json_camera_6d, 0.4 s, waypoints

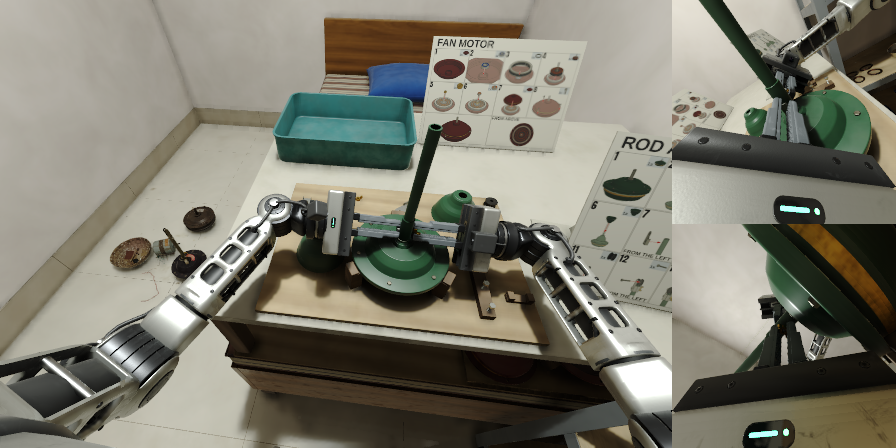R 149 13 497, -99 -11 6, -10 98 20, 10. L 101 8 500, 99 11 1, -11 99 7, 9. Base. Head 8 49. Camera 512, 0 -66 -75
{"right": {"position": [0.149, 0.013, 0.497], "rotation": [0.080, -0.188, 0.979, -0.100, 0.976, 0.195], "gripper": 0.010}, "left": {"position": [0.101, 0.008, 0.500], "rotation": [0.002, 0.068, -0.998, -0.109, 0.992, 0.068], "gripper": 0.009}, "base": [0.000, 0.000, 0.000], "head": [0.146, 0.851]}

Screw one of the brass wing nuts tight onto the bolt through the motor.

{"right": {"position": [0.150, 0.014, 0.497], "rotation": [0.051, 0.107, 0.993, -0.122, 0.987, -0.100], "gripper": 0.000}, "left": {"position": [0.102, 0.008, 0.500], "rotation": [-0.065, 0.625, -0.778, -0.086, 0.773, 0.628], "gripper": 0.000}, "base": [0.000, 0.000, 0.000], "head": [0.144, 0.850]}
